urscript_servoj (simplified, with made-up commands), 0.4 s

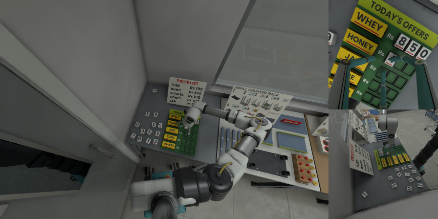R joints 70 59 -97 108 -110 66 -15, 420 -222 35, 7 5 -100, -37 -93 -7, 54, tips 0 -34 200, 27 16 195, -30 17 200. Torso joints 449. Base. Camera 35 -15 1155, 46 -5 -89, -12 -99 0
servoj([1.2157, 1.0350, -1.6904, 1.8831, -1.9191, 1.1502, -0.2660])
rq_move(177)
set_thumb([0.000, -0.034, 0.200])
set_index([0.027, 0.016, 0.195])
set_middle([-0.030, 0.017, 0.200])
set_torso([0.449])
set_base([0.000, 0.000, 0.0000])

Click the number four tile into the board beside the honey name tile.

servoj([1.2310, 1.0540, -1.6805, 1.8959, -1.8434, 1.1478, -0.2998])
rq_move(169)
set_index([0.034, 0.019, 0.205])
set_base([0.000, 0.000, 0.0002])
